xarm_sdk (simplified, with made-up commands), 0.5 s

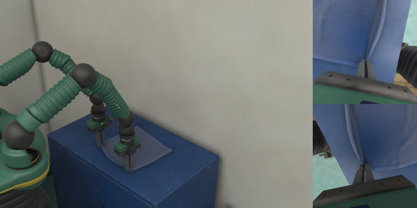R 504 -240 15, 1 0 -100, 100 0 1, 6. L 504 -9 15, 0 0 -100, -100 0 0, 5. Camera -353 -1473 1202, 55 67 -50, 77 -63 1
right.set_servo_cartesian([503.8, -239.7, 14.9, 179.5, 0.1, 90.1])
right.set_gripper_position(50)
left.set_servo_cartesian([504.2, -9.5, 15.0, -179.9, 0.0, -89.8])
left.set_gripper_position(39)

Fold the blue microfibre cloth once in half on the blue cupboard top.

right.set_servo_cartesian([508.7, -240.0, 23.1, 179.2, 0.0, 90.6])
right.set_gripper_position(44)
left.set_servo_cartesian([508.7, -9.0, 23.4, -179.1, 0.0, -89.8])
left.set_gripper_position(4)
